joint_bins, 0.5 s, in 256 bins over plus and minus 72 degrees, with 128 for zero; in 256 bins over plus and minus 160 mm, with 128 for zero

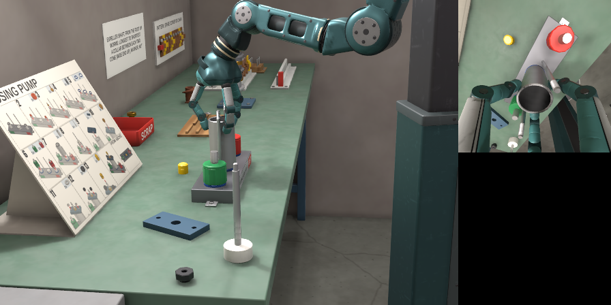R joints -54 12 89 14 -64 159, 316 368 134, 0 0 -100, -28 -96 1, 52, tips 0 -34 152, 30 17 152, -30 17 152. Torso joints 837. Base. Camera -1020 489 477, 95 -10 -29, -11 -99 -3

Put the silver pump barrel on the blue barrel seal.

128 128 128 128 128 128 110 128 117 129 138 136 130 118 135 130 128 128 128 128
